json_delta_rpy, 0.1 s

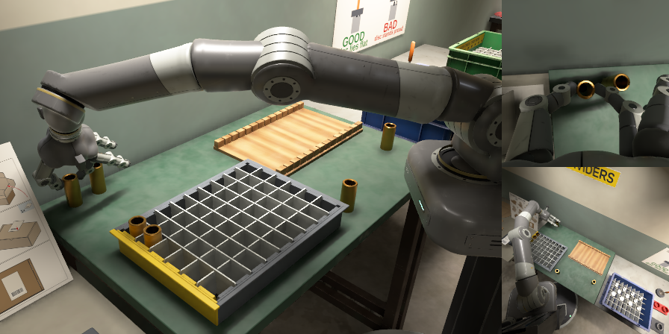R 895 -66 925, 27 -40 -87, -71 -70 10, 28, tips 0 -27 176, 30 122 159, 0 25 178, -30 122 159. Base. Camera 433 822 1501, 5 -86 -51, -100 -7 2

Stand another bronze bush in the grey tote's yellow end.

{"arm": {"grip": 0.08, "index": {"index_x": 0.0, "index_y": -3.2, "index_z": 2.2}, "ring": {"ring_x": 0.0, "ring_y": -3.4, "ring_z": 2.3}}}
